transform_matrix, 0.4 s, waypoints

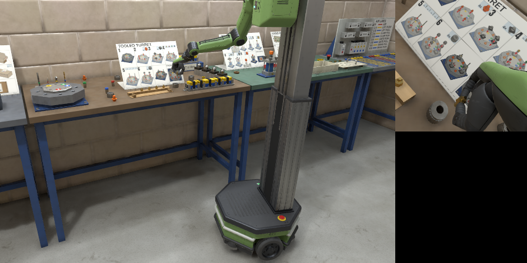R 430 -516 943, 5 -9 -99, 60 -79 10, 2, tips 18 34 106, 18 58 108, 7 45 63, -10 42 56. Base. Camera 750 1547 1472, -20 -89 -41, -98 21 3
matrix: 0.799 0.599 0.046 0.430 0.600 -0.794 -0.093 -0.516 -0.019 0.102 -0.995 0.943; gripper: 0.002; thumb: 0.018 0.034 0.106; index: 0.018 0.058 0.108; middle: 0.007 0.045 0.063; ring: -0.010 0.042 0.056
base: 0.000 0.000 0.000

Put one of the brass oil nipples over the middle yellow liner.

matrix: 0.767 0.639 0.058 0.418 0.641 -0.760 -0.107 -0.503 -0.025 0.119 -0.993 0.948; gripper: 0.000; thumb: 0.020 0.052 0.095; index: 0.022 0.041 0.096; ring: -0.010 0.043 0.056
base: 0.000 0.000 -0.001
